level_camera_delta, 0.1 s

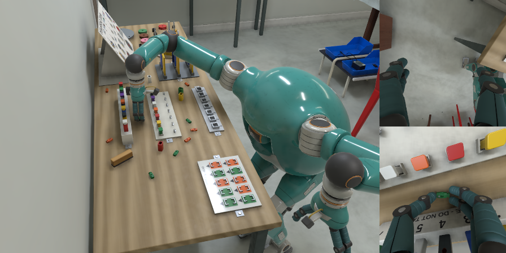R -204 820 1130, 0 100 1, 0 1 -100, 23, tips 0 -21 146, 12 20 147, -12 19 147. L 310 725 487, 1 100 0, -49 0 87, 126, tips 0 75 145, 12 -74 147, -12 -74 147. Base. Camera 1640, 0 61 79, 100 0 0

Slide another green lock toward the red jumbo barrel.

R500500500500500500493t500503499i500497499m500497499 L500500500 B500500500
